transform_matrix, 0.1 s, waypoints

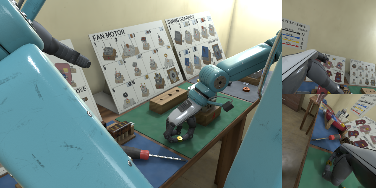R 385 -47 -4, 0 0 -100, 46 89 -1, 3, tips 18 33 106, 18 59 107, 6 43 69. L 357 351 372, 32 -80 -50, -95 -30 -13, 96, tips 15 12 123, 21 -106 124, 4 -106 125. Base. Camera 6 528 484, 62 -65 -43, -72 -69 2
right matrix: -0.887 0.461 -0.004 0.385 0.461 0.887 -0.004 -0.047 0.002 -0.005 -1.000 -0.004; gripper: 0.003; thumb: 0.018 0.033 0.106; index: 0.018 0.059 0.107; middle: 0.006 0.043 0.069
left matrix: 0.048 -0.946 0.321 0.357 -0.513 -0.300 -0.804 0.351 0.857 -0.126 -0.500 0.372; gripper: 0.096; thumb: 0.015 0.012 0.123; index: 0.021 -0.106 0.124; middle: 0.004 -0.106 0.125
base: 0.000 0.000 0.000

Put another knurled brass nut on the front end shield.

right matrix: -0.885 0.466 0.009 0.385 0.466 0.885 -0.006 -0.047 -0.011 -0.001 -1.000 0.016; gripper: 0.000; thumb: 0.018 0.039 0.103; index: 0.019 0.052 0.104; middle: 0.007 0.043 0.065
